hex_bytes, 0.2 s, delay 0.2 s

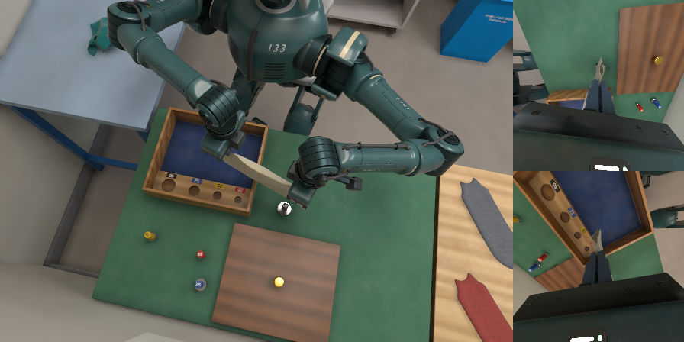R -75 748 311, -1 100 0, 49 0 87, 2. L 106 746 206, 1 100 -1, -49 0 -87, 2. Base. Camera 961, 0 95 32, 100 0 0

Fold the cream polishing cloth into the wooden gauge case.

9EC6DE7F98037F870AFF06038547F57FD7F770BFA6800800800
